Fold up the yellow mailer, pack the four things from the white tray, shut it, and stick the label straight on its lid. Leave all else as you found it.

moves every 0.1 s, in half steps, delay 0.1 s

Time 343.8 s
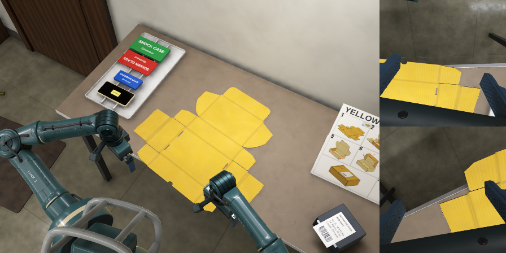C558 R516814363499600500432500573110e555767299 L434794401499600499432500573110e361753394

hold
R500496500 L500496500
R500484500e500484500 L500486500e500486500
R500470500e500468500 L500470500e500470500
R500458500e500458500 L500456500e500458500
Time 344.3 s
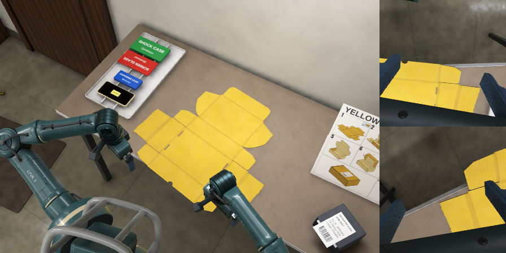C558 R516811363499600500432500573110e555764299 L434790401499600499432500573110e361749394

R500448500e500454500 L500448500e500448498
R500448500e500452500 L500448500e500448498
R500452500e500454500 L500452500e500452498
R500460500e500460500 L500460500e500460500
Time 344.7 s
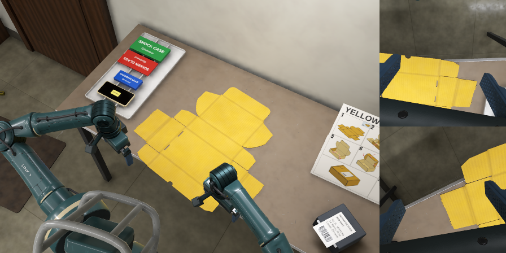C558 R516801363499600500432500573110e555756299 L434781401499600500432500573110e362741393

R500462500e500462500 L500462500e500462500
R500462500e500462500 L500462500e500462500
R500462500e500462500 L500462500e500462500
R500462500e500460500 L500462500e500462500
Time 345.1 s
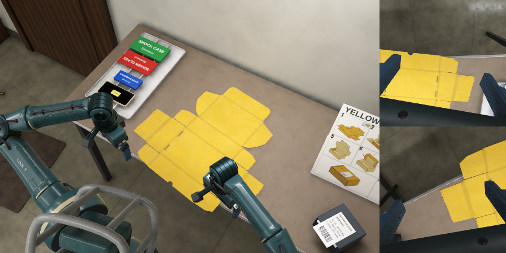C558 R516793363499600500432500573110e555748299 L434772401499600499432500573110e362733393

R500462500e500460500 L500462500e500462500
R500462500e500462500 L500462500e500462500
R500468500e500466500 L500468500e500468502
R500480500e502474500 L500480500e499478504
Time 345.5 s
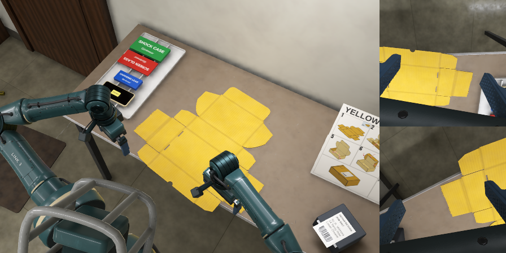C558 R516784363499600500432500573110e555738299 L434763401499600499432500573110e362723393

hold
hold
hold
R500498500
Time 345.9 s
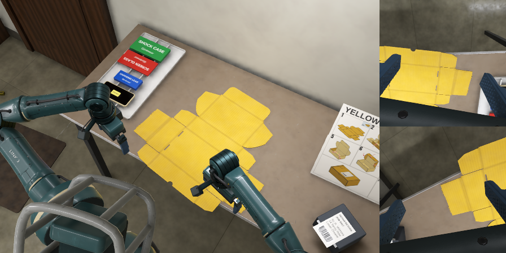C558 R516783363499600499432500573110e555736299 L434763401499600499432500573110e361722394

hold
R493506503501502504500 L501508502
R478518507503508515500 L503522507499496498500
R458528515506518528500 L504538511495494495500e495546511
R437530522506528543500 L504548517494492492500e491540504
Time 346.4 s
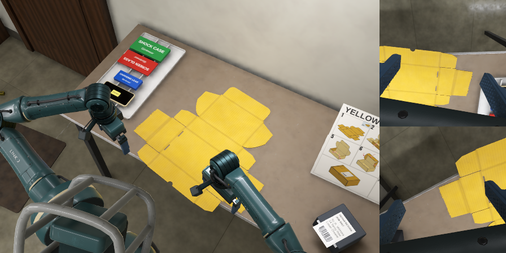C558 R514785363495600501434496575110e555738299 L435765402500600499431501572110e361724394

R426522528506534553500 L508556520492490490500e489524495
R420510533506540563500 L511560523490488489500e490504491
R421496539502546568500 L511560523490488491500
R428480543498550569500 L513560524490490491500
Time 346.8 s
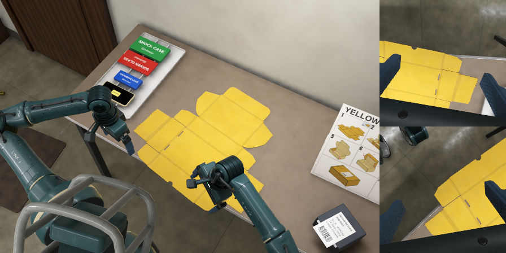C558 R499789369460591510460473587110e556751298 L436776406507600493427510567110e359730394

R440464545494550570500 L516558520490490491500
R454452549491550572500 L516556518490490491500
R469444552487550573500 L519552517489492493500
R487436556483548574500 L521550517489492493500
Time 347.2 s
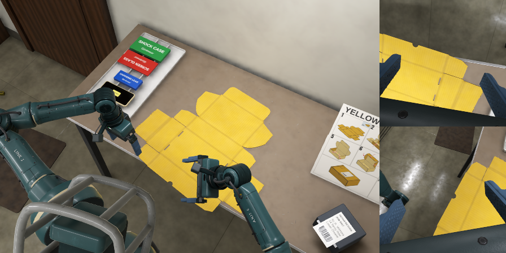C558 R486783378427562528510469595110e554765295 L439789410514598486423520560110e360732396

R503432558480548575500 L523550516489492493500
R521430558478548575500 L525546514489494495500
R538432558478546575500 L526544510491496496500
R554434558476546577500 L529540509491496496500
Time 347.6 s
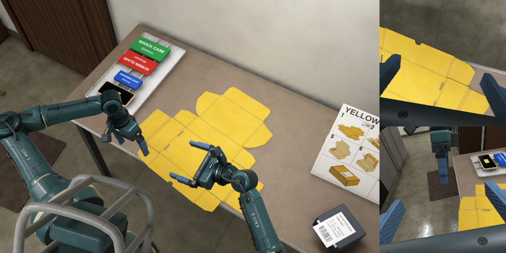C558 R486769391417525551553501585110e551775293 L444799413518596478421528554110e363743399

R569440555473544578500 L529538507490496498500
R586448555473544580500 L532536505490496500500
R597460551471542581500 L534534504492498500500
R606470546471542581500 L534530502492500500500
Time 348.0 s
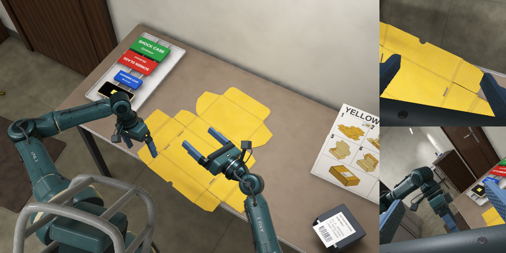C558 R503755404437490577560557556110e550781290 L451809415521593471420533549110e371760403

R614482541471540581500 L535526500492500500500
R619496534473540582500 L537524498492500500500
R623510527473540582500 L540522497494500501500e541534510
R623524519471540581500 L540518495495502503500e545528511
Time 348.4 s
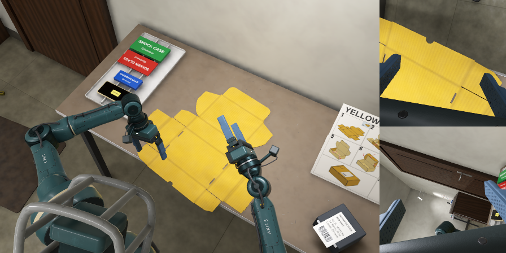C558 R525752412467482593532590529110e553777288 L458814415521592466420536548110e377767404

R621536510471540581500 L541516493495502503500e547528509
R617550501473542582500e525444489 L544514490495502503500e548528507
R609562491471542579500e518454494 L544510490497504503500
R599572482471542579500e514458491 L544506490497504505500
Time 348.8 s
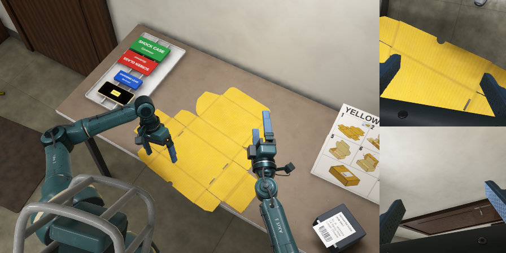C558 R550760414505494600478597507110e560764285 L467817413518591462420536547110e387774406

R587578471471542579500 L542504487497504505500
R575586460472542578500 L542502485499506506500
R563588451470544575500 L542500485501506506500
R546590443468544575500 L545496484501506506500
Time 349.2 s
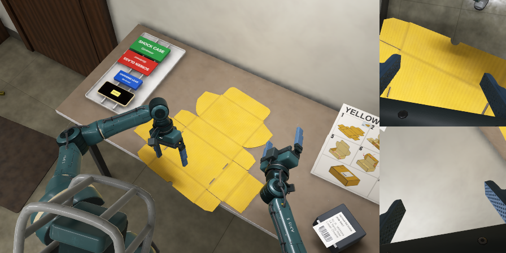C558 R571779407532529590425566505110e563756283 L477818410512591460420533550110e402778408

R530588433467544572500 L543494483503506507500
R515584426465546570500e505492489 L543492483504506507500
R501578418464546566500e505494489 L543490481504506507500
R488570413463544563500e504496491 L541488481504508507500e552484508
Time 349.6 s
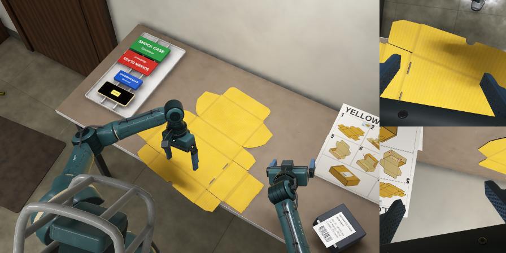C558 R577795394534563570406528521110e563755281 L485817407506592461421528554110e410779408

R476560408461544563500e504498491 L541484483506508508500e549472511
R467548404457542560500e502498490 L541482483508506508500e549466511
R458536400454540555500e502498490 L539482482508506508500e550468508
R450522396453540553500e502498490 L539480482510508509500e550464506
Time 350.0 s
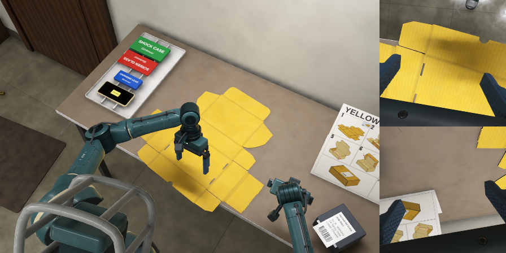C558 R572808374517591538412496548110e564755278 L494814404499594465422521559110e421774410

R448510399452536548500e502498490 L537478484510508509500e549464503
R448496408455530543500 L532478487511506507500e547468501
R457488422461524534500 L525482489509506506500e537474498
R467486441469516526500 L520486492507504504500e529478499
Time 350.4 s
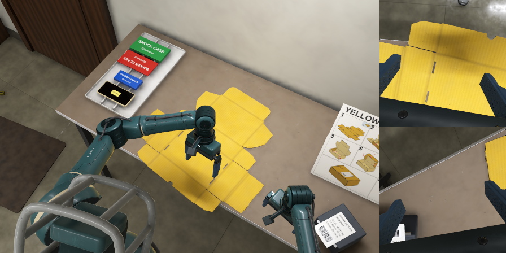C558 R561810353489599505431489572110e565754276 L502810401491596473424511564110e432767411

R478488462478508515500 L514490495505502503500e521484499
hold
R497498497498500501500
hold
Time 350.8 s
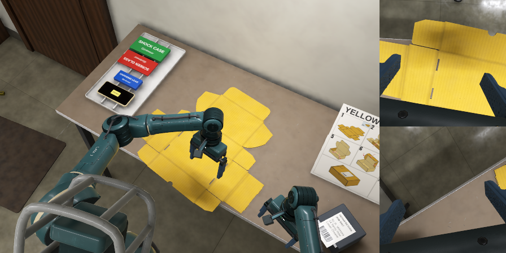C558 R557807344477597490438493578110e566754275 L505808399488597477425507566110e436763411

hold
B501501500
B504504501
B508510503
B513515505
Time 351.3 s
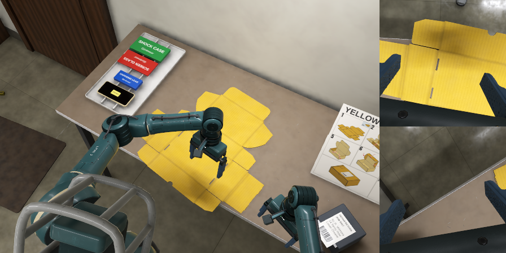C558 R556807346477597490438493578110e565754278 L504807401488597477425507566110e436764413

L500502502 B518520507
B522525508
B526529509
B528532510
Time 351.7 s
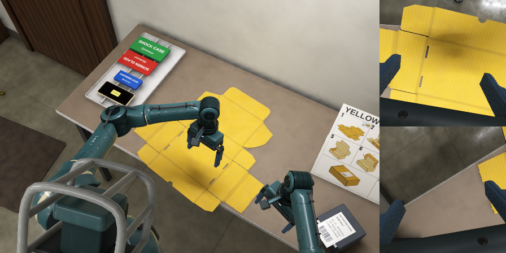C558 R555807358477597490436493577110e565754289 L502808412489597477424507565110e433764422

B530535511
B532537511
B533538511
B533537512
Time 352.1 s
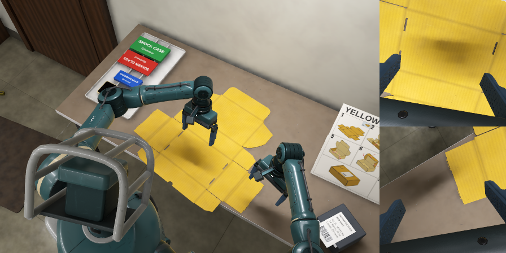C558 R552807381477597489434493575110e565754312 L497808433489597476422507562110e429764441

B532537512
B530535511
B528533510
B526530509
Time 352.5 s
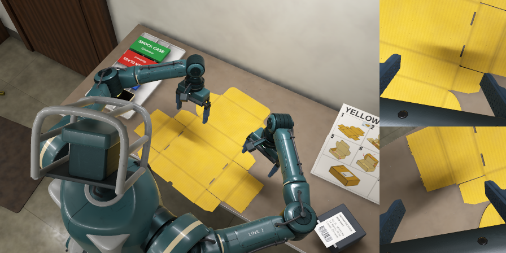C558 R548808405478597488432493573110e563754337 L491808456490597476420507560110e422764461

B523526508
B519522507
B515517506
B511512504
